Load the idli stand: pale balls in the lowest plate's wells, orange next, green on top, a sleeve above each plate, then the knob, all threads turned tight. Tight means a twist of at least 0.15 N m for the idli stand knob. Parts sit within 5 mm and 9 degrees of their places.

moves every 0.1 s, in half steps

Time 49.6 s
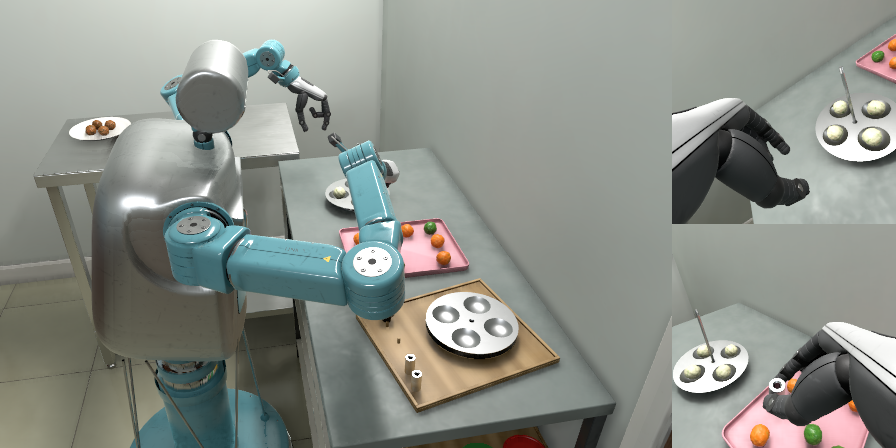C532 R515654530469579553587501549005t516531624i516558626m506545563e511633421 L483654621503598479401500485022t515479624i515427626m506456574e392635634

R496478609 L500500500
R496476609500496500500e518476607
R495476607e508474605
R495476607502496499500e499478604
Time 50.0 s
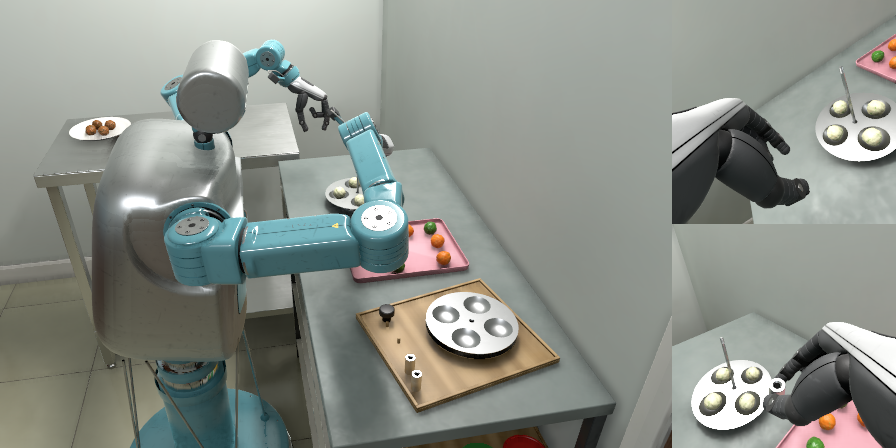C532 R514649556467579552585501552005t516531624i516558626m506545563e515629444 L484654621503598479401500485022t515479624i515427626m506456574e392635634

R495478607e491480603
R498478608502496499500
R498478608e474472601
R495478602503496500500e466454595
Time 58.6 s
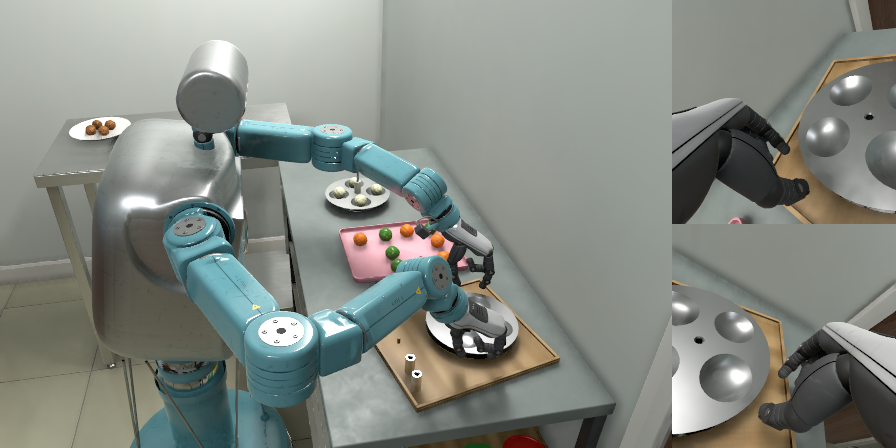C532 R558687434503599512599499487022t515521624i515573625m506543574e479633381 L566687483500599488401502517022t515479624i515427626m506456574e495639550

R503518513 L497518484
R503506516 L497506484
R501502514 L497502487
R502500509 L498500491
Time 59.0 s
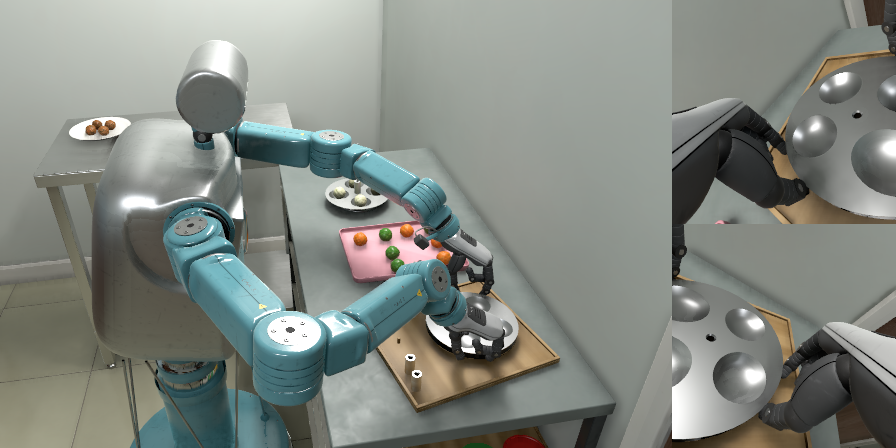C532 R559689437503599512599499487022t514521624i515573625m506543574e481633382 L565689481500599488401502516022t515479624i515427626m506456574e494640547

R501496504 L498496494
R501482504t502501500 L499482496t501500500
R499466508 L497466500
R495452522500496500500t503501500 L488454517499498498500i501502499
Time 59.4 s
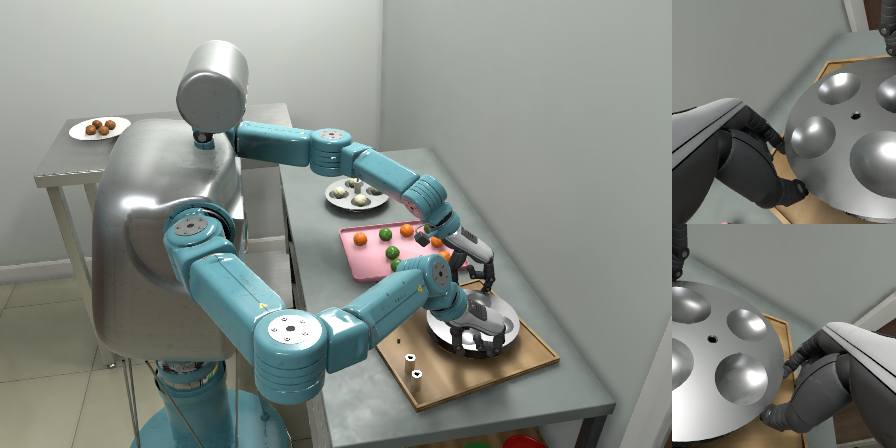C532 R559686437503599512599498487023t513521624i515573625m506543574e481633383 L565686481500599488401502516022t514479624i515427626m506456574e494639547

R490448542500494500500i500499500 L478448536499494498500t502500500e512468562
R483448568500490500500 L467450563498490501500e511466589
R478454587500486500500t504502500 L458454581500488503500e505470604
R477456596502486499500e539472535 L452456590498486501500e499474607
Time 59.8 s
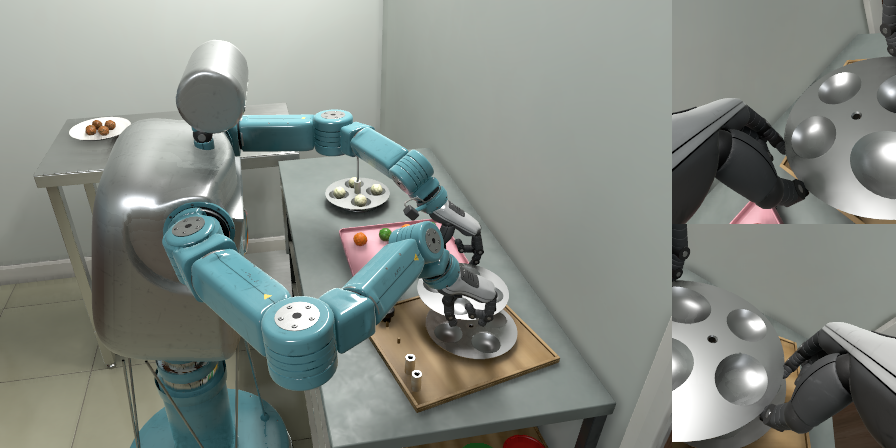C532 R556676449502599512600498494022t513520624i515573625m506543574e485629386 L559676493501599488400502510022t514479624i515427625m506456574e496633564

R476456597500486500500e543468540 L451456592500486500500e489474604
R474454598501486502500e542468546 L451456592500486500500t501498500i500501500e483474596
R474456598501484502500t505502500e543468550 L451456592500486503500m500500499
R476456600500484500500 L451456592500488503500
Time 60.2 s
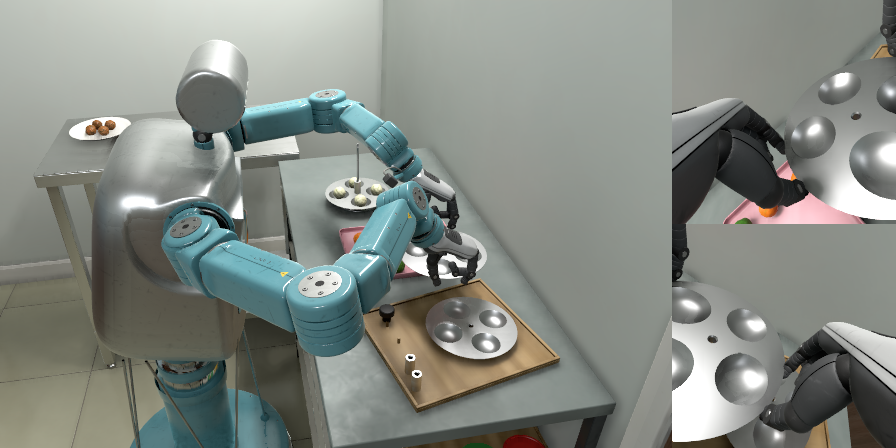C532 R551668468501599512600499504022t514521624i515573625m506543574e494623395 L550668512503599487400503499022t514479624i515427625m506456574e493628585

R476456600500486500500t505503500i501498500 L451456592501488502500m500500498
R474454601502486499500i501498501 L452456593501486502500
R473456600503486500500t505503500 L451456592500486500500e457476577
R474456601501484502500 L451456592500486500500e449476577
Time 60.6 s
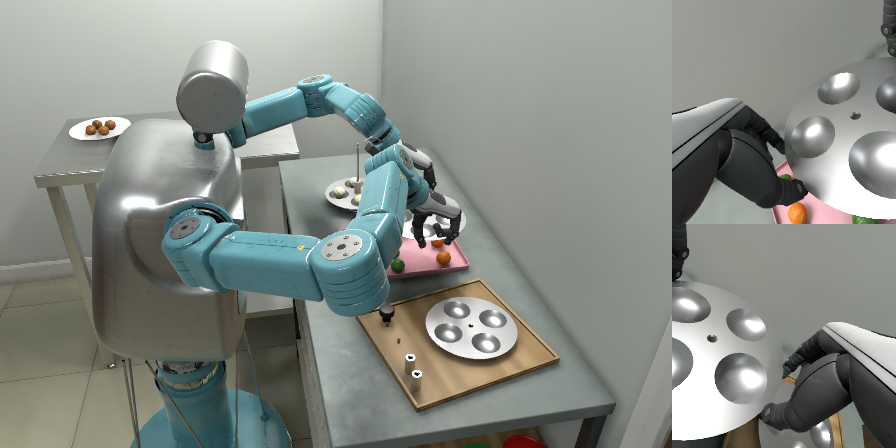C532 R545659488500599512599498514022t515521624i515573626m506543574e502617408 L540659532504599488401503489022t514478624i514427625m506456572e486624602

R474456601500484500500 L451456592500486503500e447480571
R472456602500486500500t505503500 L451458592500486503500e443482567
R474460604502486499500i500499499 L452460593500486500500
R472466608503486500500 L452466596500488500500
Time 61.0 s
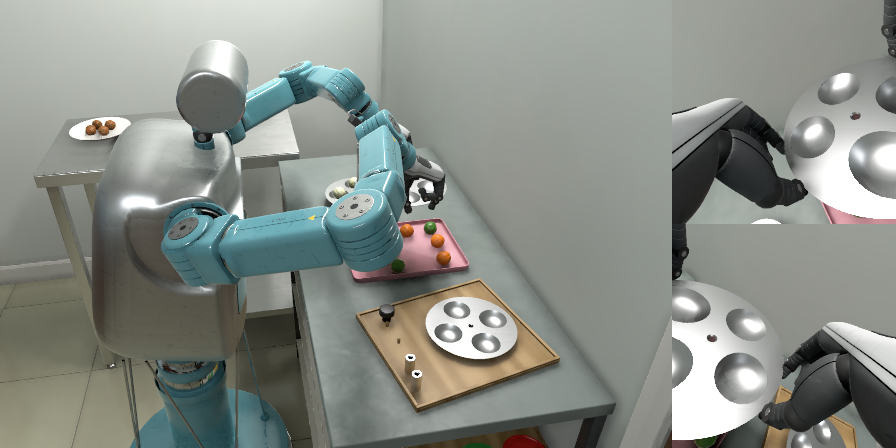C532 R541651506499599512597499523022t515521625i515572626m506543574e507610424 L532652549505599488402502480022t514478624i514427625m506456572e473621617

R469476608501488502500e512476591 L452474596501490502500
R466484610500490500500e506476593 L452486599501490502500
R466492610502490499500e503484598 L452492599500492500500
R464498612502490499500e500494601 L453498600500492500500
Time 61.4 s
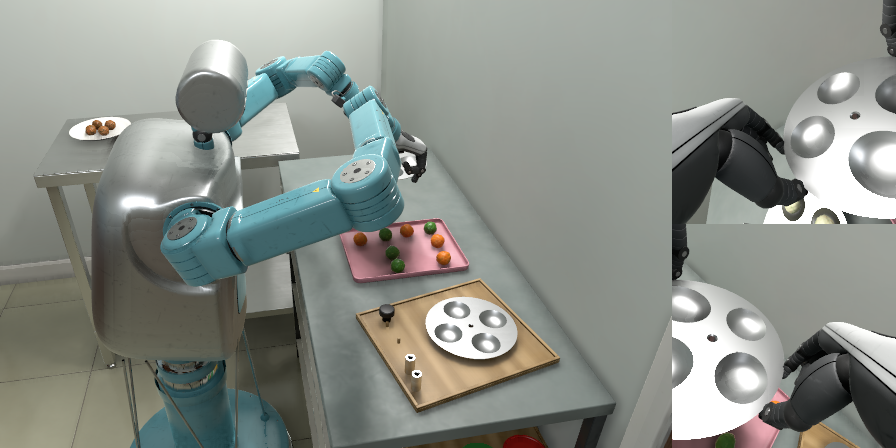C532 R535647528498599512595499531021t515521625i515572625m506543574e509606443 L522647570506599489404502472022t514478624i514427625m506456572e457623630

R464500612502492499500e491492600 L454500602500492500500
R463500613502492499500 L453502600501492502500
R463500613503492500500 L453504600501492502500
R464502612501492502500i500499500 L454504599500494500500
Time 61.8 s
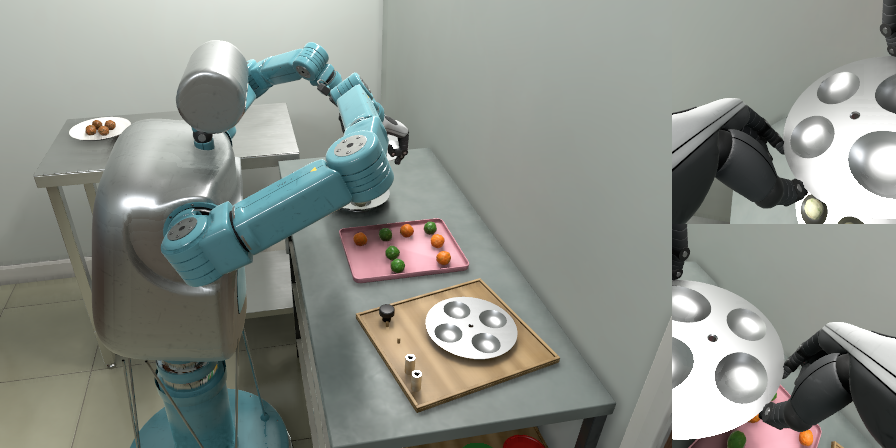C532 R528647550497599512593498537021t515521625i515572625m506543574e507606464 L512647591506599489406502466022t513478624i514427625m506456572e436627638

R467502605500492500500 L456502595500494500500
R472502582502494499500 L464500573
R480500555 L477500547500496500500
R490500529503498500500 L489500522
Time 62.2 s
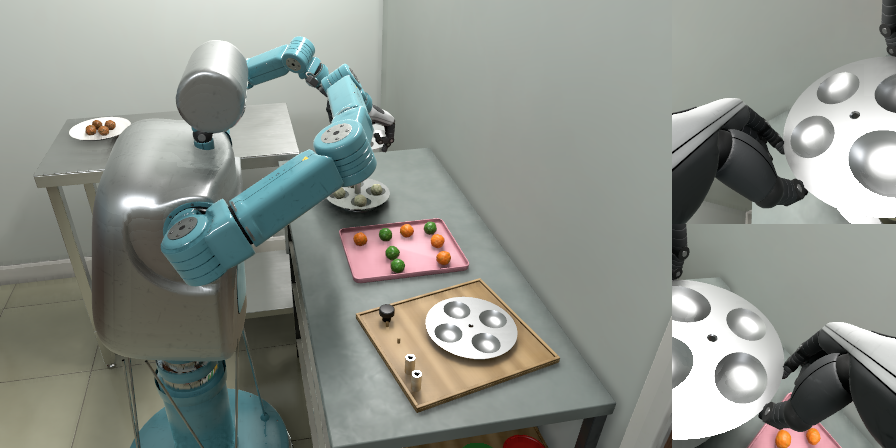C532 R521648569497599511591498541021t515521625i515572625m506543574e501608480 L504648610507599489408502462022t514478624i514426625m506456572e421630640

hold
Rt505502499
Ri499499499
hold
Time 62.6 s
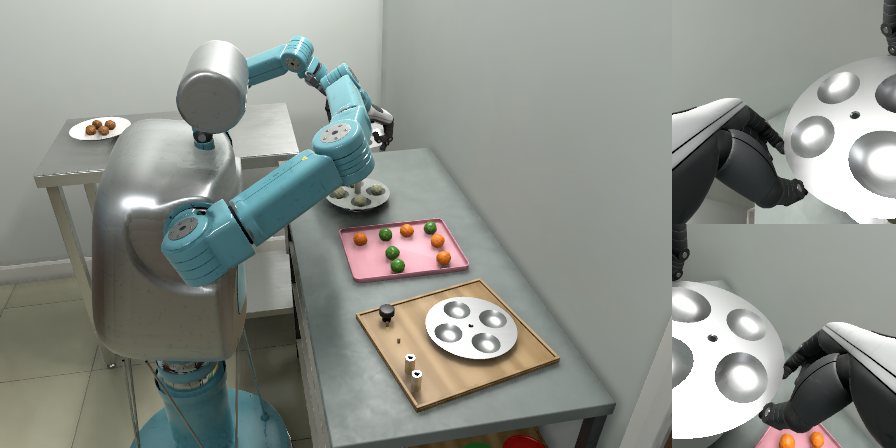C532 R521648570496599512591498542021t515521624i515572625m506543574e501608481 L504648611507599489408502461022t514478624i514426625m506456572e419631640

R500502503 L499502496
R497510503501500502500e498496501 L499510496500502503500
R497516503500500503500t502501500i501500500 L499514496
R498514501t500500501m500500499 L499514496
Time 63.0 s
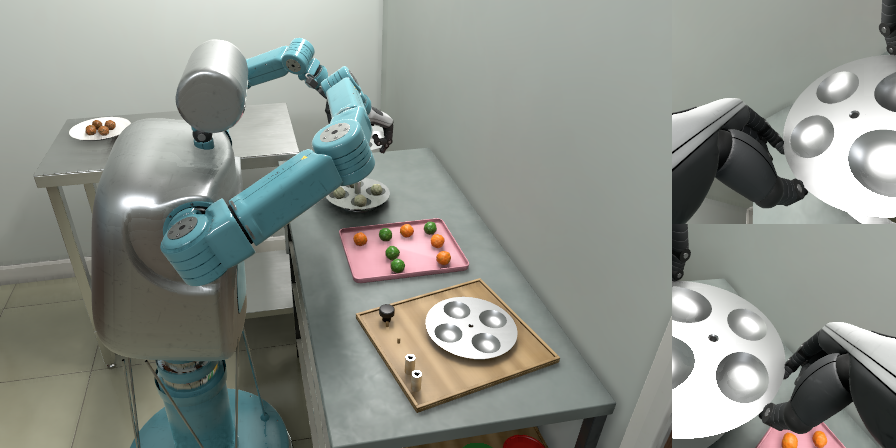C532 R521650571495599512591499542021t515521624i515572625m506543574e501608481 L503650611505599489408501462022t514478624i514426625m506456572e419631640

R498516501 L499516496
R498516501t501501500 L500516497
R497516503m500500499 L500516497500500500500
R497518503 L500518497
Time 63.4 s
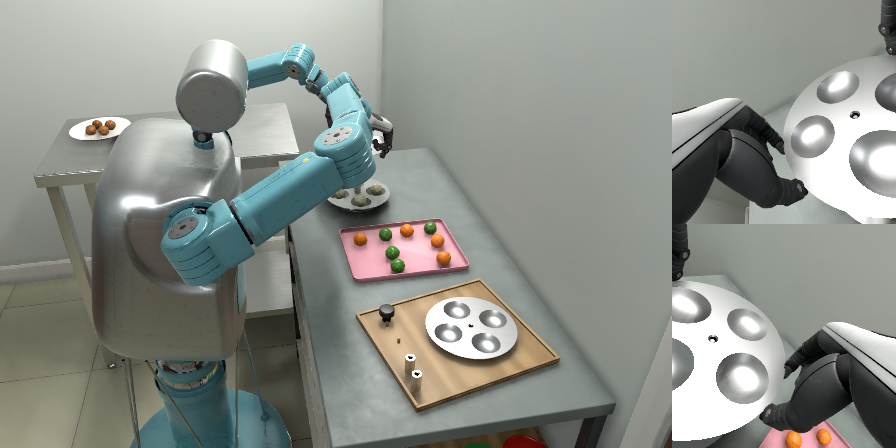C532 R521654570495599512591499542022t514521624i515572625m506543573e501610481 L503654611505599490408501461022t514478624i514427625m506456572e418631640

R498524501 L500524497
R498534501 L500534497
R498552501 L500552497
R498574501 L500574497
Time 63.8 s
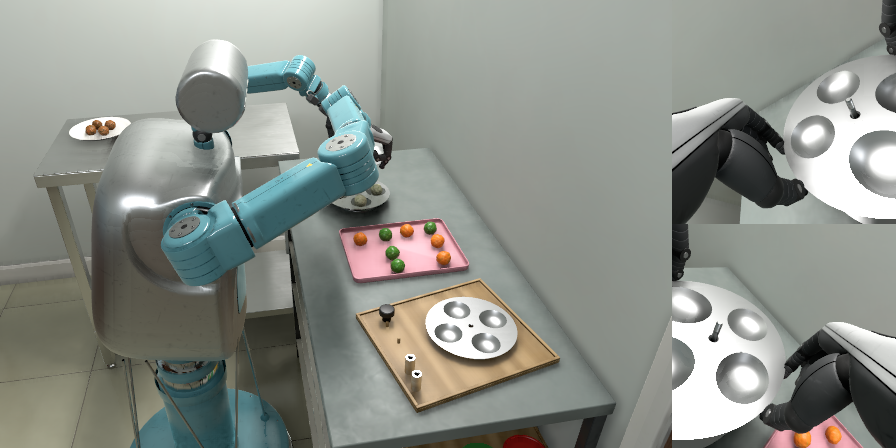C532 R521662570495599512591499542022t514521624i515572625m506543573e503613480 L503662611505599490408501461022t514478624i514427625m506456572e416632640

R500582503e515560503 L499582496
R498576504e514570504 L497578497
R497560503e510560502 L500560497
R497536503e504536502 L500538497
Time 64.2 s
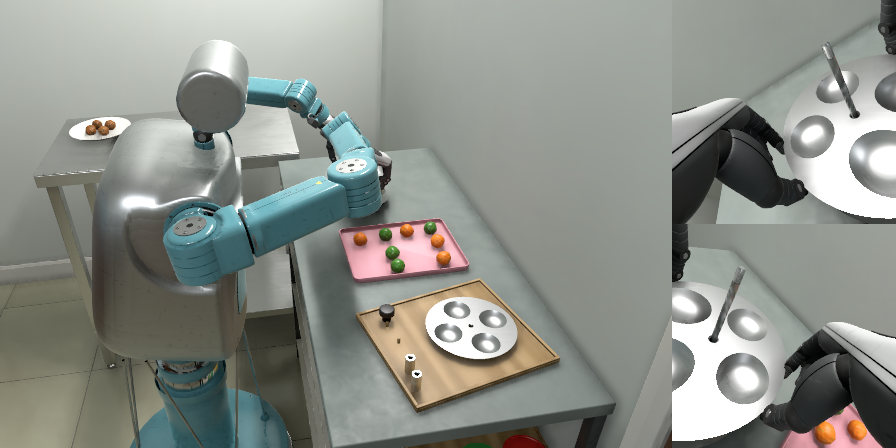C532 R521676571495599512591500542022t514521624i515572625m506543573e506626481 L503676611505599490408501461022t514478624i514427625m506456572e413634640

R498520501 L499520496
hold
hold
hold
R500498497 L497498503t502500500i501501500
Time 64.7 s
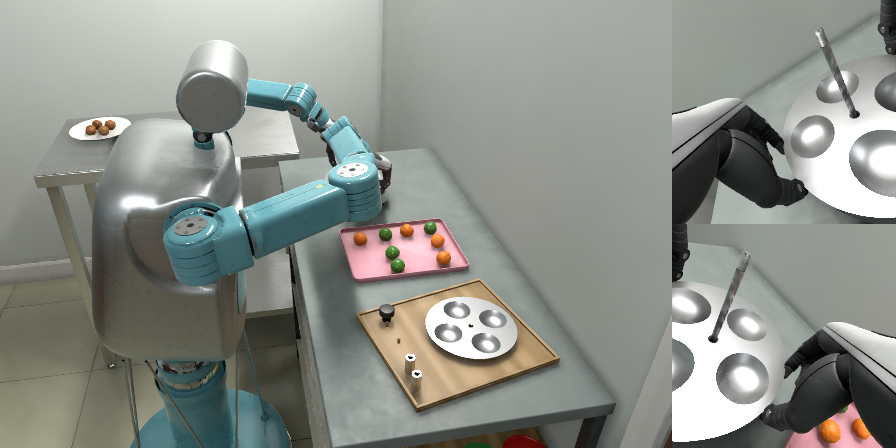C532 R521678571495599512591499542022t513521624i515572625m506543573e506628481 L503678611505599490408501461022t514478624i514427625m506456572e412634640

R502498490t501500500i500501501m500500501 L496498508t502503500i501498500m500500501
R504496486t501498500i500503501 L494498512t501506500i501496500m500500502
R507494484t501497500m500500502 L494494515t500506500i500495500
R509484485 L493482516
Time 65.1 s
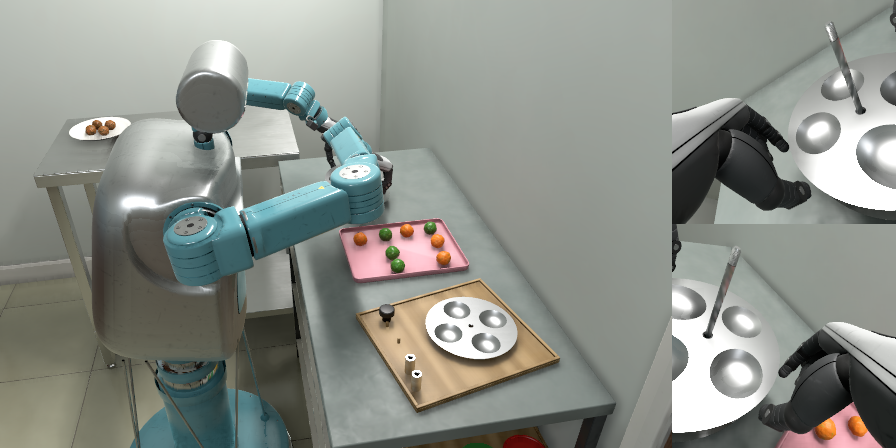C532 R521678568495599512591499542024t515519624i515575626m506543574e507628478 L502678613505599489408501462028t515483624i515423625m506456574e410634639

R508470481 L493464513
R504454471503502500500 L500440500t500501500
R503448453504502502500 L509422480501502502500
R505466424507504502500e524480419 L524416450503506503500
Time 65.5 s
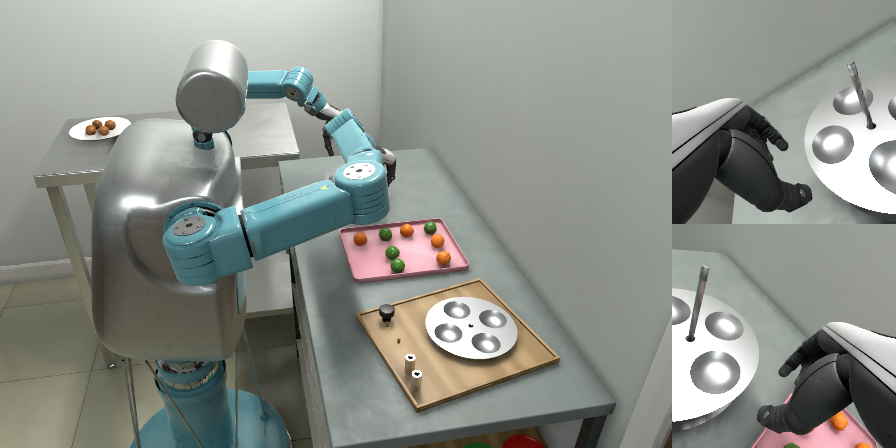C532 R523669562495599514591499541026t515518624i515575626m506543575e509624471 L502666613505599490408501462031t515485624i515422625m506456574e412633640

R504492401508506504500e527492393 L532420428504508505500
R504506388509506505500e524508380 L536430414504508505500e610472493
R503510387511506504500e514514375 L534442405502510506500
R502510385511506504500 L528468398502510506500
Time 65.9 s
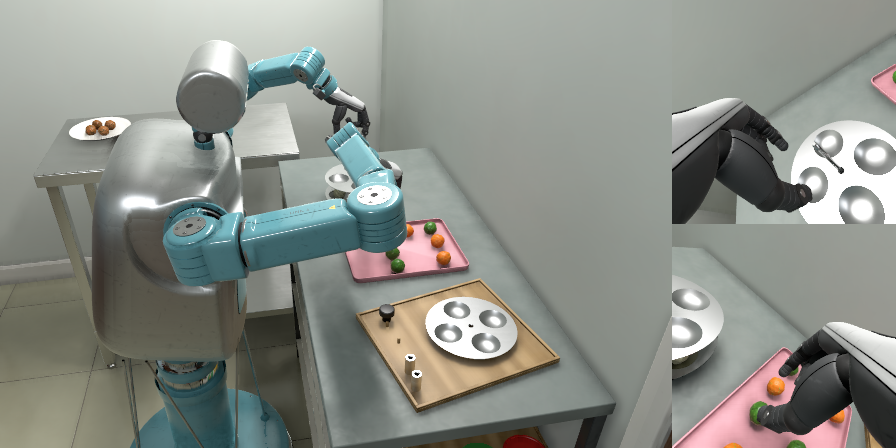C532 R524669540494597522593498537026t515518624i515575626m506543575e514624448 L509651596501600492405498468031t515485624i515422625m506456574e434628639

R502510385509506505500 L521496390504510505500
R503510387509506505500 L511528390504510505500
R503510387509504505500e468520372 L502548395504510505500
R501508388511504504500e453516373 L498560399503510503500
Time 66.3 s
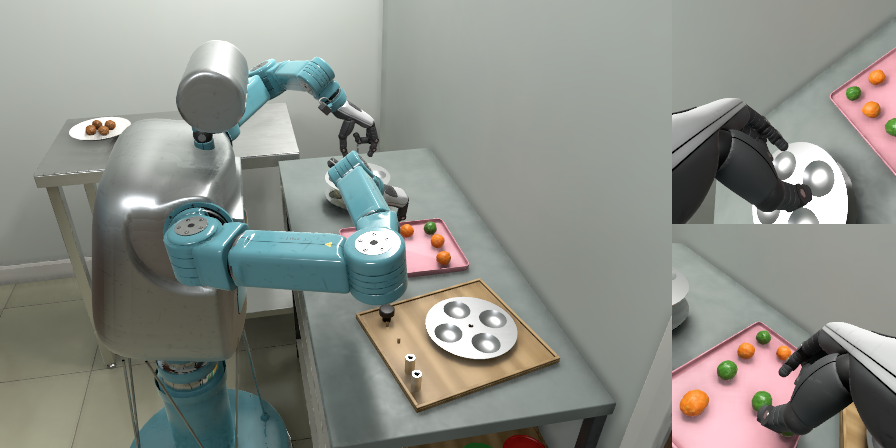C532 R524670520492596528594498534026t515518624i515575626m506543575e510629421 L512654576497600494404496474031t515485624i515422625m506456574e454625632

R501508388511506504500e440518376 L497564402503508503500
R503510387509506505500e427520379 L497566402501508504500
R503510387509506505500e412518383 L497566402501508504500
R503508387511506504500e399514392 L497566404503508503500
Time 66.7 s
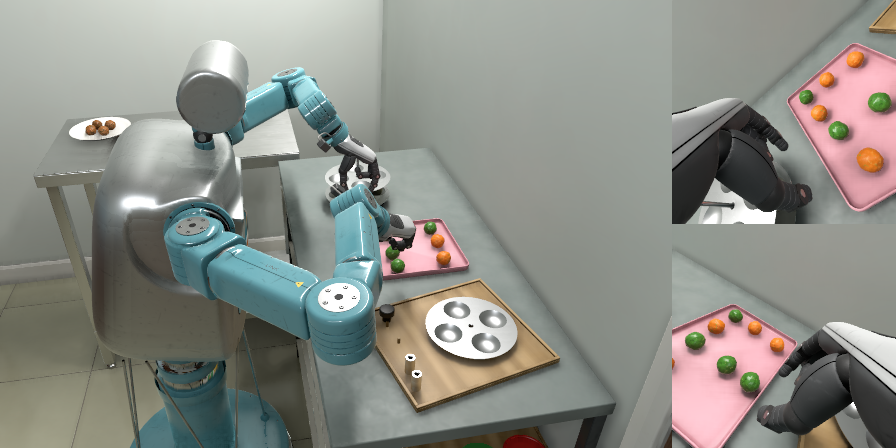C532 R524672496491593536595498530026t515518624i515575626m506543575e495633395 L511667555494600496402494480031t515485624i515422625m506456574e471627621

R503508387511506504500 L496562410503508503500
R503510387511506504500 L496548431501506504500
R503510387511506504500 L497530456500504503500
R503508387510506502500 L499514480500502500500
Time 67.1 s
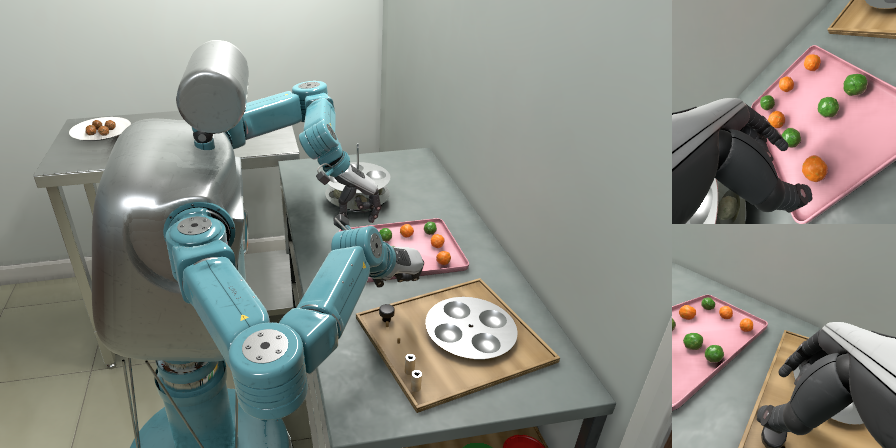C532 R525674473490589544597498526026t515518624i515575626m506543575e471635377 L510679539491600498402491484031t515485624i515422625m506456574e482632608

R503508387508506504500 L499504493
R503508387509506505500
R503510387511506504500
R501510388511506504500
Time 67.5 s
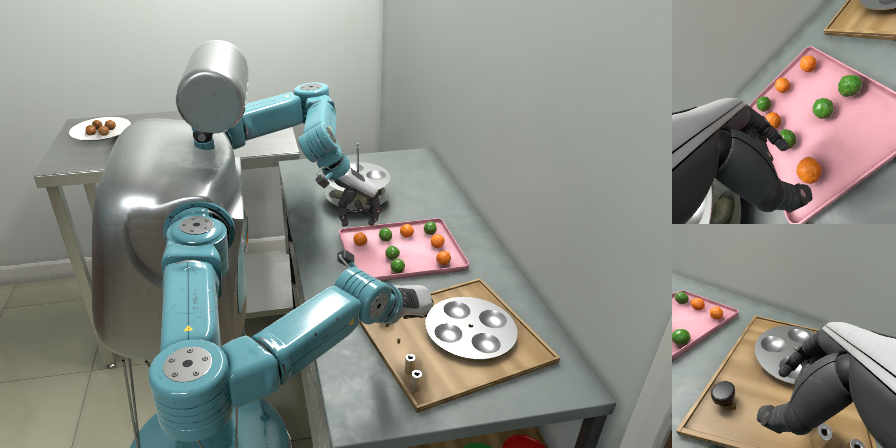C532 R526675446490585553598499520026t515518624i515575626m506543575e449634371 L510680537491600498402491485031t515485624i515422625m506456574e483632607

R501510388511506504500e432506493
R501510391510504502500
R502508398510504502500
R501506422507504502500
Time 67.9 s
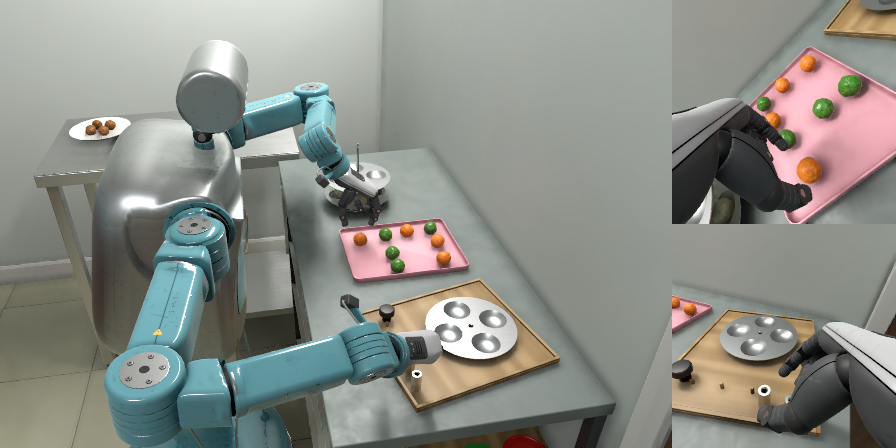C532 R526677424491580560599499516026t515518624i515575626m506543575e438635370 L510680537491600498402491485031t515485624i515422625m506456574e483632607

R501504450504502502500
R501502476
hold
hold
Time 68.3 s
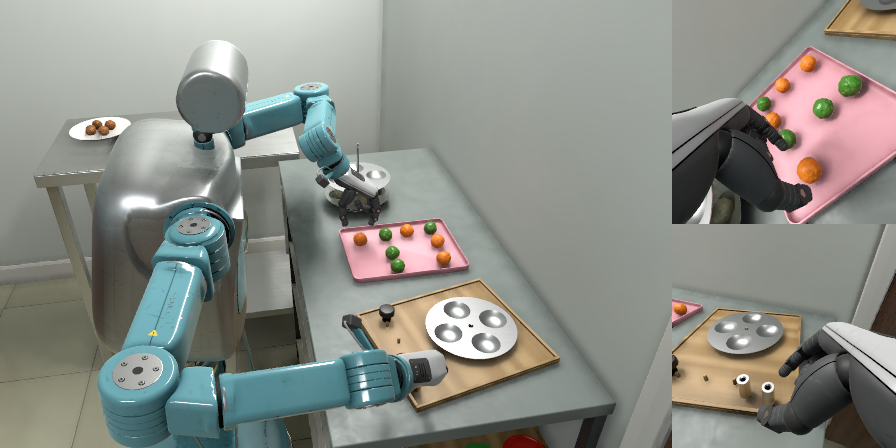C532 R526678417491579561599500515026t515518624i515575626m506543575e436636370 L510680537491600498402491485031t515485624i515422625m506456574e483632607

hold
L508512501t500495500i500505500
L515526503
L513538503t500495500i500505500
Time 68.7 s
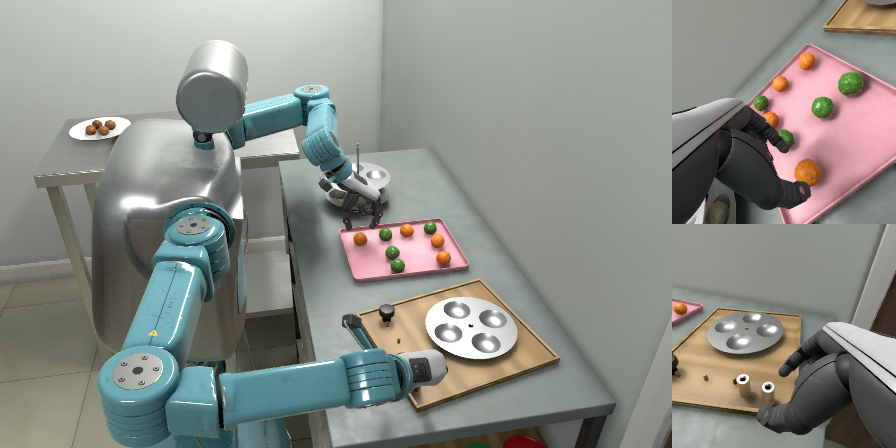C532 R526678417491579561599500515026t515518624i515575626m506543575e436636370 L512682537491600498402491485026t515482624i515425625m506456574e483634608

L506542501t500496500i500504500e500516500
L500540500t500496500i500504500
L497534500t500496500i500504500
L497520500t500496500i500504500
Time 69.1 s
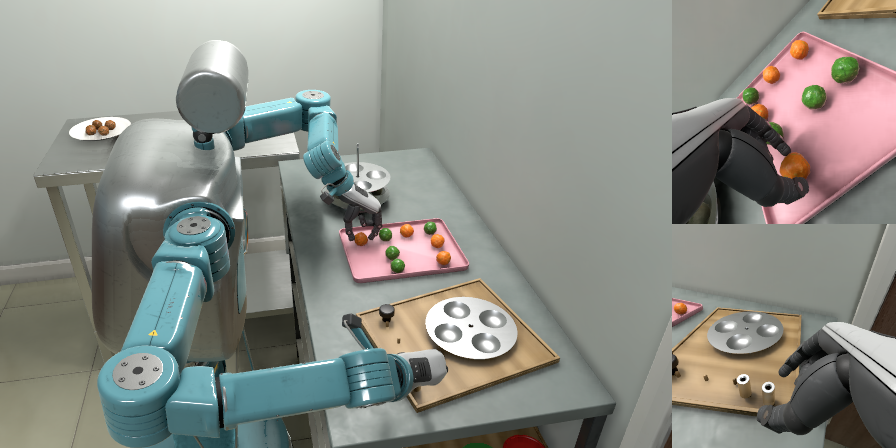C532 R526678417491579561599500515026t515518624i515575626m506543575e436636370 L512691537491600498402491485018t515477624i515430625m506456574e483638608

Lt500496500i500504500
Lt500500499i499500500
Lt500496499i500504499m500500499
Lt501494499i501506499m500500497
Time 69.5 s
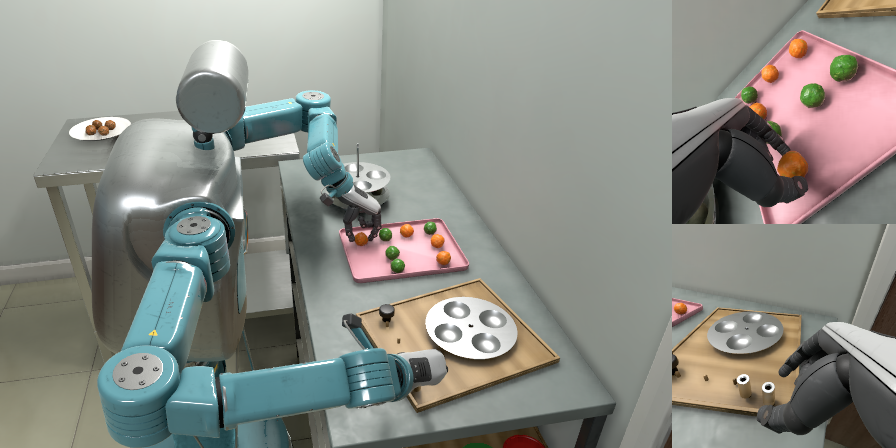C532 R526678417491579561599500515026t515518624i515575626m506543575e436636370 L512691537492600498402491485017t515476624i515431625m506456573e483638608

hold
Lt500494499i501506499m500500497
L500498500t500493499i500507499m500500497
L500484500m500500497
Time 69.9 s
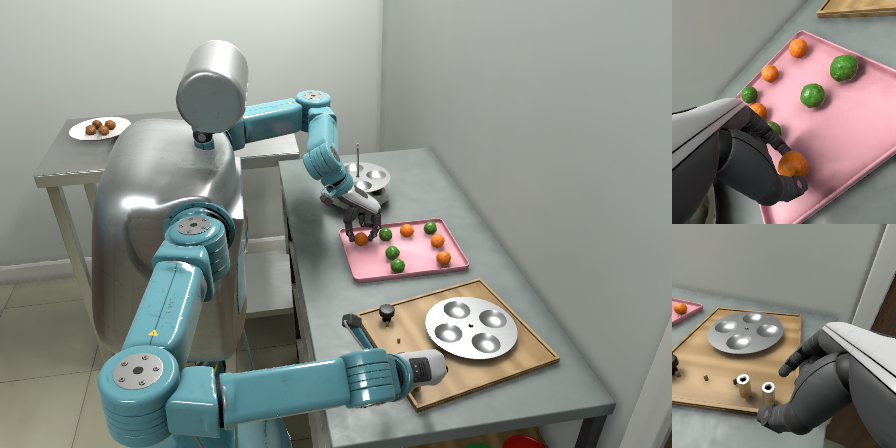C532 R526678417491579561599500515026t515518624i515575626m506543575e436636370 L512691537491600498402491485016t515475624i515432625m506456570e483638608

L501464504m500500497
L508438522
L514422545m500500497
L524432574502500499500
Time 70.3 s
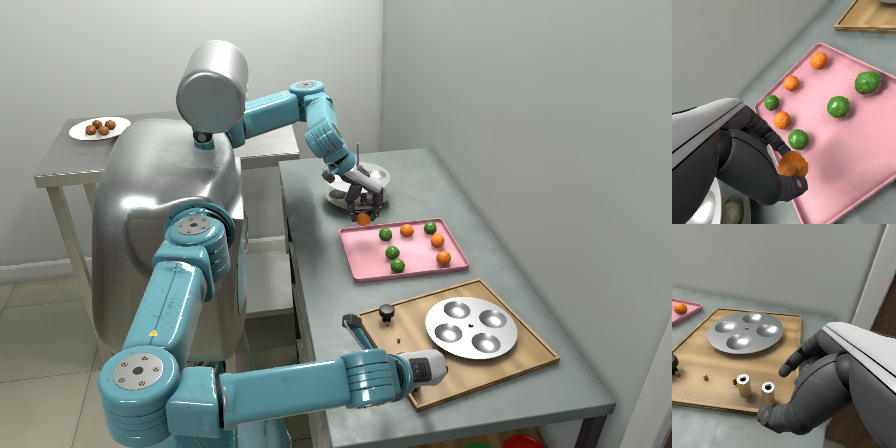C532 R526678417491579561599500515026t515518624i515575626m506543575e436636370 L513680542492600498402492485016t515475624i515432626m506456566e480632612

L530452594500500497500e435476569
L532462606500500497500
L532464608500500497500
L534466609502500496500
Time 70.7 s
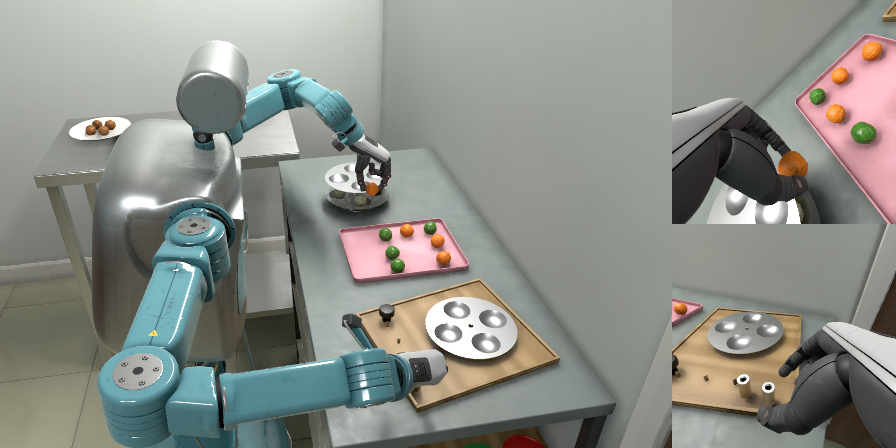C532 R526678417491579561599500515026t515518624i515575626m506543575e436636370 L521670566494600499401494485016t515475624i515432626m506456565e465629625

L534466609502500496500
L533466607502500496500
L529466608e443492528
L514470610502500496500
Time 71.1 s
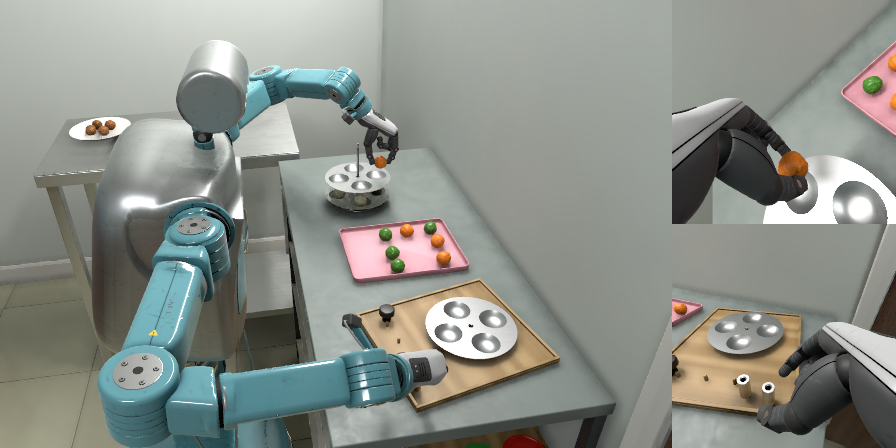C532 R526678417491579561599500515026t515518624i515575626m506543575e436636370 L527663586496600499401496485016t515475624i515432626m506456565e453629633

L492478604501500494500
L451498576
L417520544502500496500
L420546519
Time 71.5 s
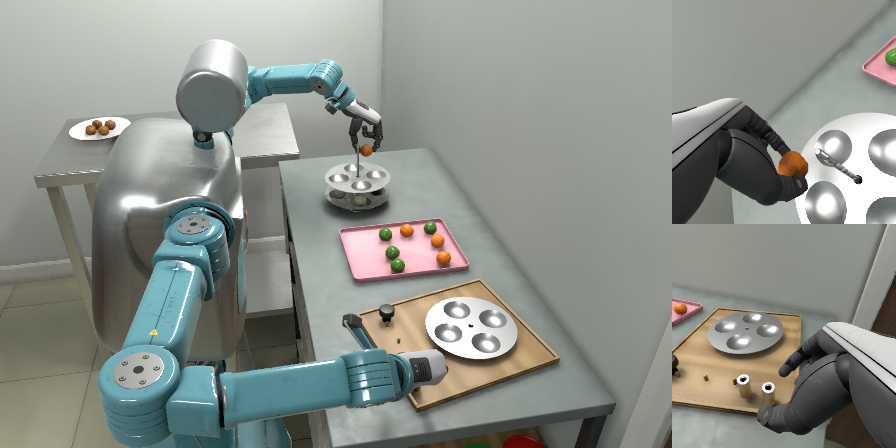C532 R526678417491579561599500515026t515518624i515575626m506543575e436635370 L516664603500600500401500485016t515475624i515432626m506456565e435631639

L444562507
L473560501
L490542500
L498522501
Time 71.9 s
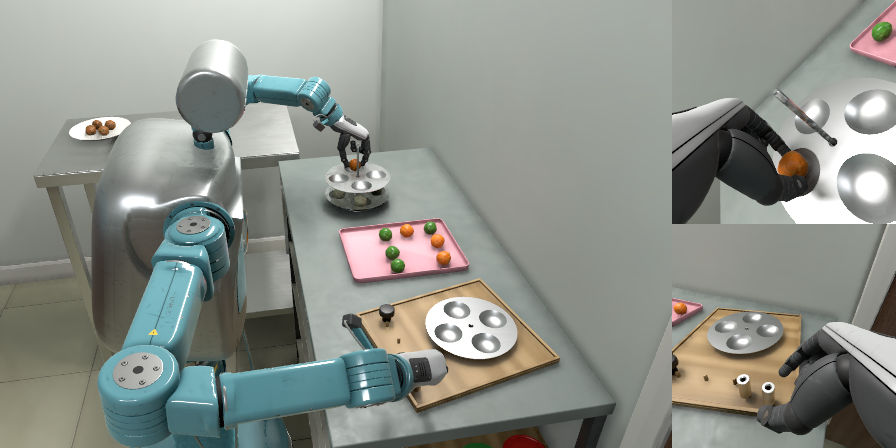C532 R526678417491579561599500515026t515518624i515575626m506543575e436635370 L511674603500600500401500485016t515475624i515432626m506456565e426634640

hold
hold
hold
L502498499t500497499i501503499
L502496499t499500500i500501500
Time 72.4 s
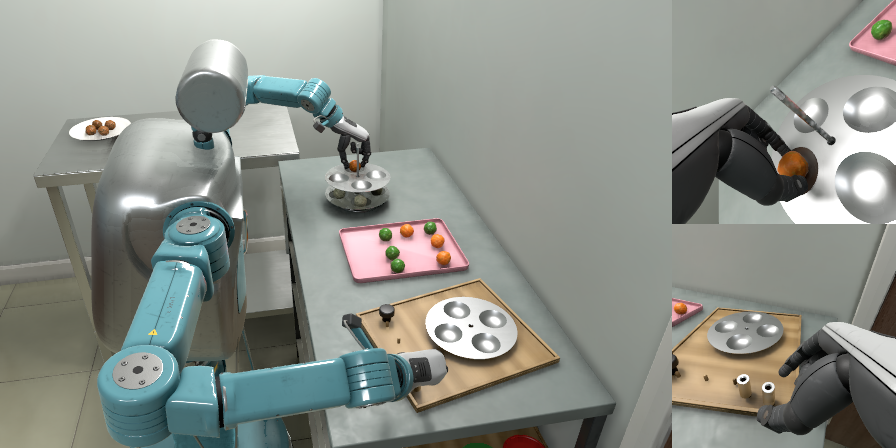C532 R526678417491579561599500515026t515518624i515575626m506543575e436635370 L511675603500600500401500485016t515475624i515432626m506456565e426634640

L500494500t500501500i500499500
L500490500t500501500i500498500
L500478500t500502500i500498500
L504466499t500503500i500497500
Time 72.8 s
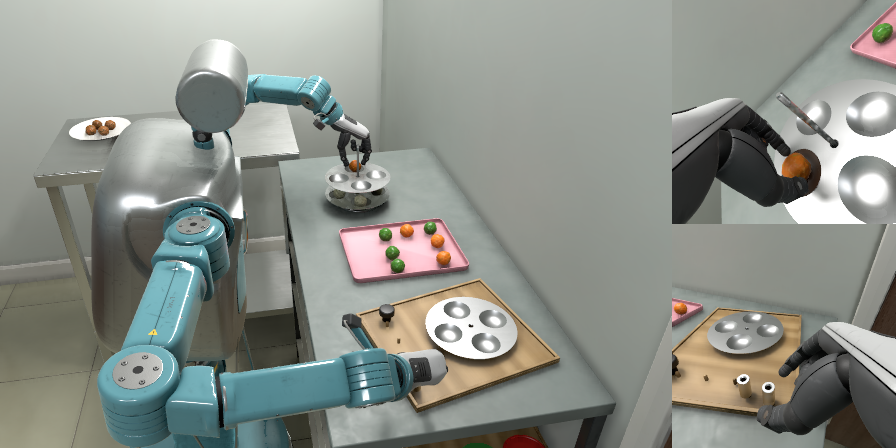C532 R526678417491579561599500515026t515518624i515575626m506543575e436635370 L511672603500600500401500485019t515477624i515430626m506456565e426633640

L522446498502504499500t500508500i500492500m500500503
L542436494502508499500i500492500m500500506
L570448487504514499500m500500506
L588470475507520499500m500500505e589480479
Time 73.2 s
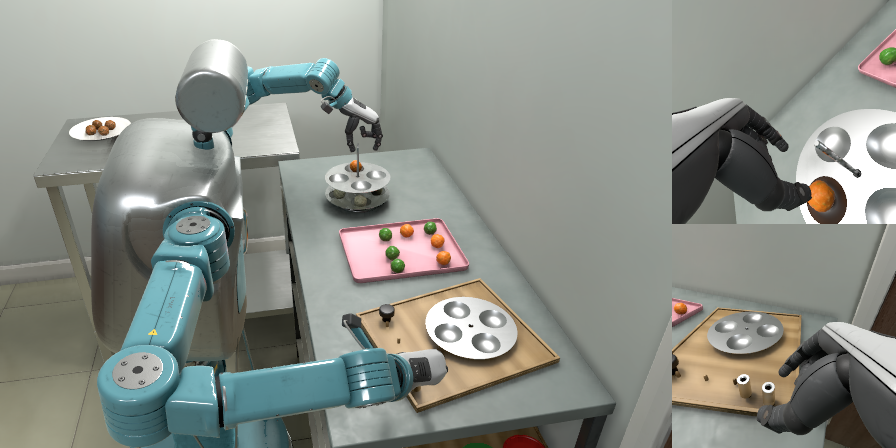C532 R526678417491579561599500515026t515518624i515575626m506543575e436635370 L519661602500600502400500491030t515484625i515422626m506456570e436631639

L582496446507524499500m500500504
L562516421509524498500
L538530404509522498500
L523538399509522498500
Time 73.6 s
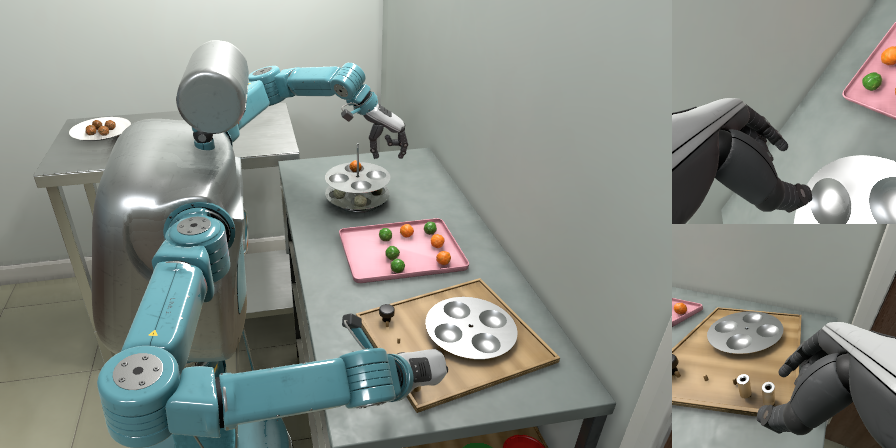C532 R526678417491579561599500515026t515518624i515575626m506543575e436636370 L533663588501600507400501507031t515485624i515421626m506456574e453629633

L513542396506522498500
L509542397506520498500e561504461
L509542397506520498500
L509542397507520499500
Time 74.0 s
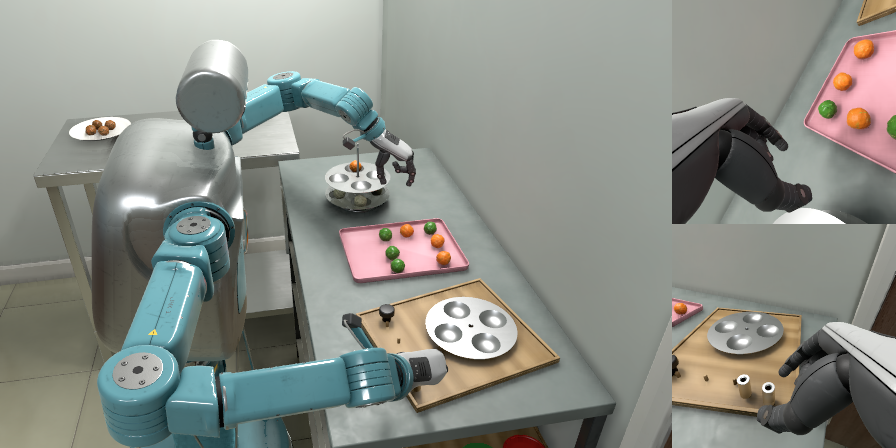C532 R526678417491579561599500515026t515518624i515575626m506543575e436635370 L535670569503599512402501521031t515485624i515421626m506456574e467631625

L508542398506520501500
L508538406504518499500
L506528428503514497500
L503518453502510499500
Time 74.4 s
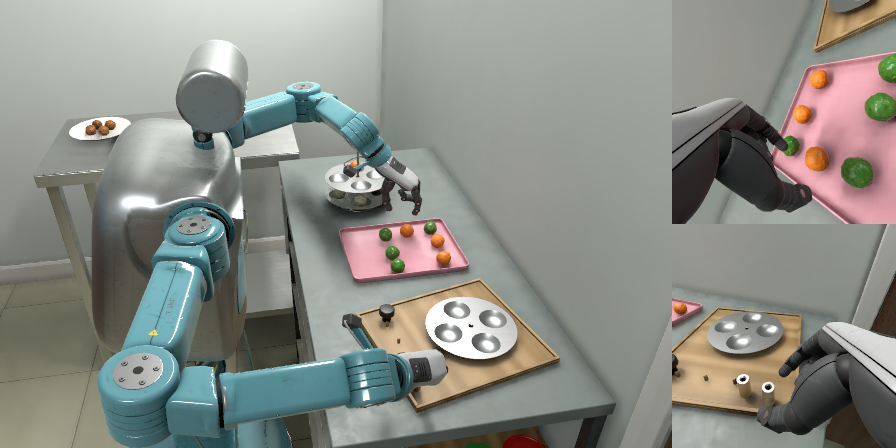C532 R526678417491579561599500515026t515518624i515575626m506543575e436635370 L537679548505599515406500534031t515485624i515421626m506456574e478634614

L501510479e511496486
Le503494495
L500500500500500500500
hold
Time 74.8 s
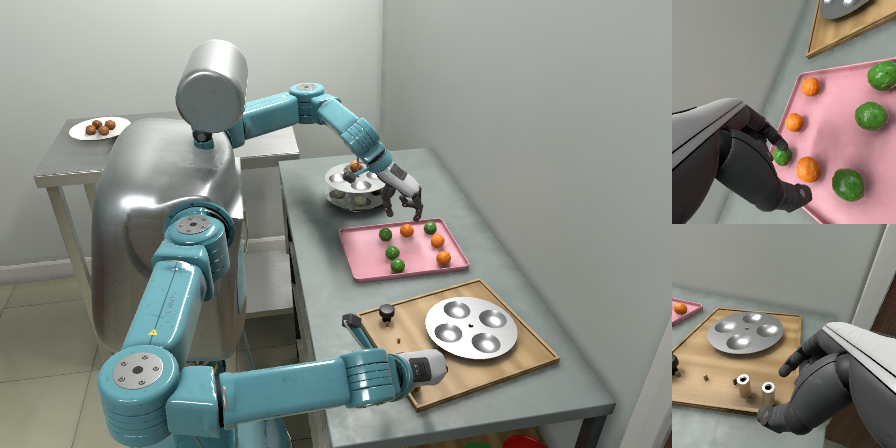C532 R526678417491579561599500515026t515518624i515575626m506543575e436635370 L537680544506599516407500537031t515485624i515421626m506456574e480634612

hold
L511510501t500495500i500506500
L520520502
L518534503t500495500i500506500
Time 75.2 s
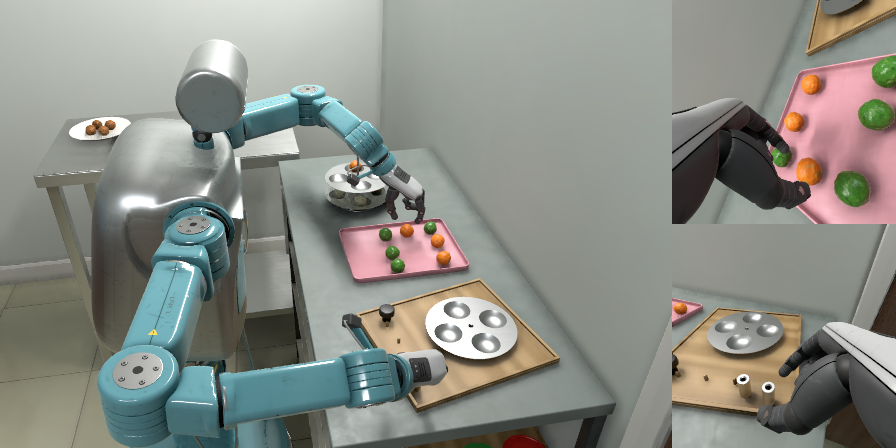C532 R526678417491579561599500515026t515518624i515575626m506543575e436635370 L539682544506599516407500537026t515482625i515425626m506456574e480635611

L511540504t500495500i500507500
L507540505t500496500i500507500
L504534505t500496500i500507500
L503520503t500495500i500507500
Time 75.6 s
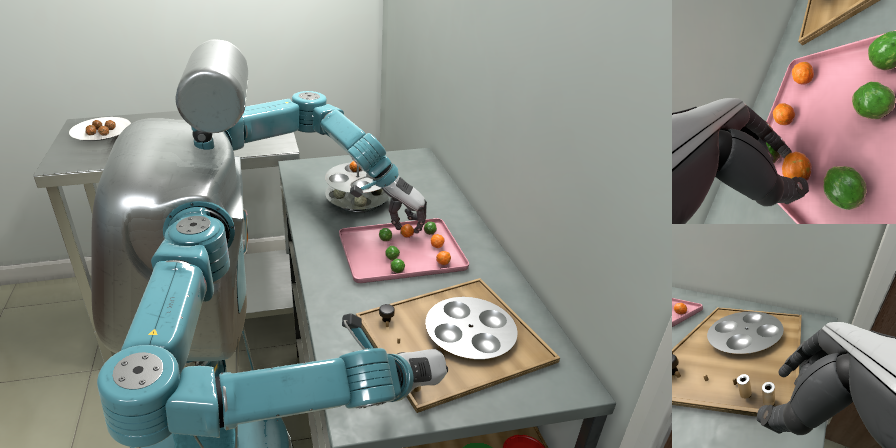C532 R526678417491579561599500515026t515518624i515575626m506543575e436635370 L541690545506599516407500537017t515477625i515433626m506456574e480640611

Lt500499500i500503500
Lt501495499i501506498m500500499
Lt501492498i502508497m500500497
hold
Li501507498m500500497
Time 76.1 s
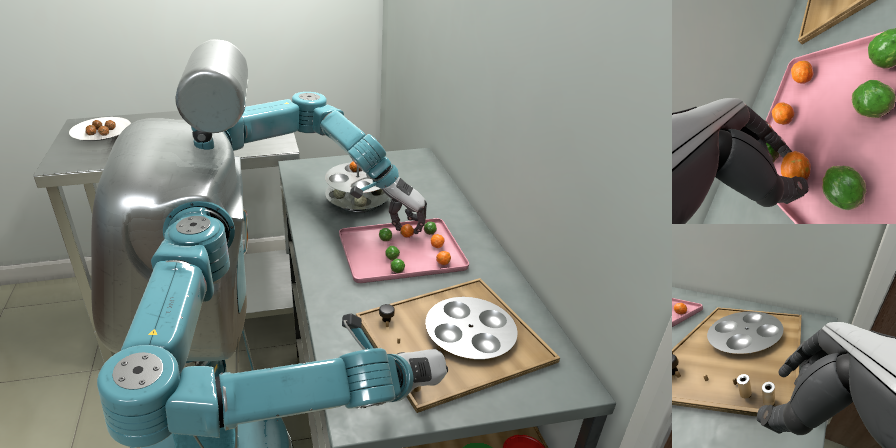C532 R526678417491579561599500515026t515518624i515575626m506543575e436635370 L541691545506599516407500537016t515477624i516434625m507456572e480640611

Lt501493499m500500497
L498498501
L498484501m500500497
L497464503
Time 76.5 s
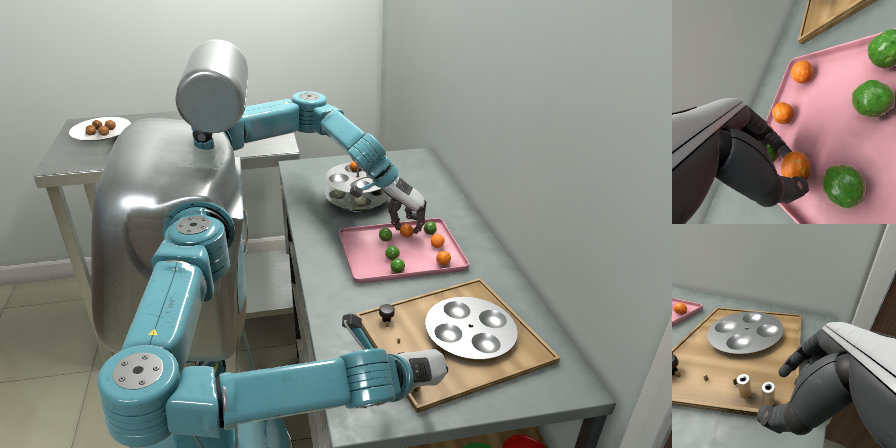C532 R526678417491579561599500515026t515518624i515575626m506543575e436635370 L541691546506599516407500537017t515477624i515434625m507456569e480639611

L484440515502508499500m500500497
L467426535500516500500e463458543
L446434557500526500500
L429452571500534500500m500499498
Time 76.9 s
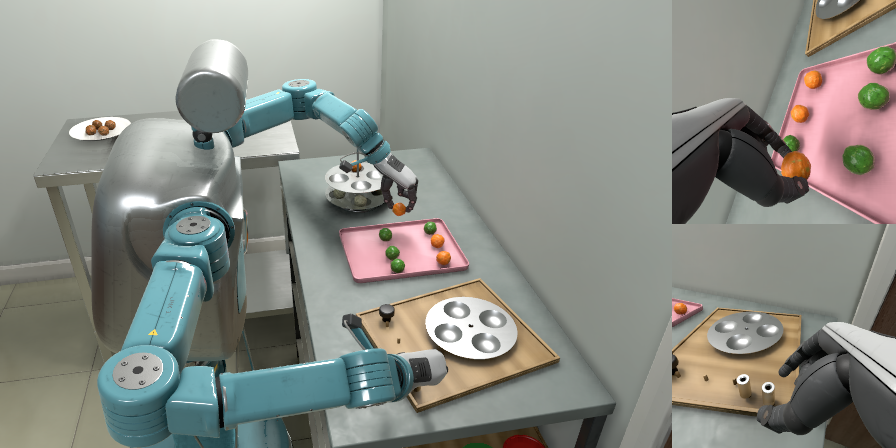C532 R526678417491579561599500515026t515518624i515575626m506543575e436635370 L535677552508598515411500546017t515477625i515434625m507456566e473633620

L421468580500538500500
L420470583498538501500
L420470583500538503500
L419470581501538502500
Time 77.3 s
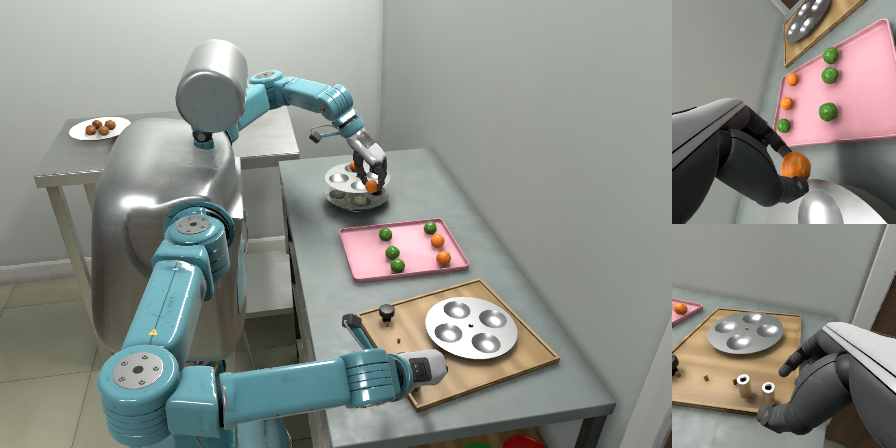C532 R526678417491579561599500515026t515518624i515575626m506543575e436635370 L518670569512598513427500568017t515477625i515434625m507455564e449632635

L419472581500540500500
L422478579500538500500
L436506567500532503500
L454536551500524503500
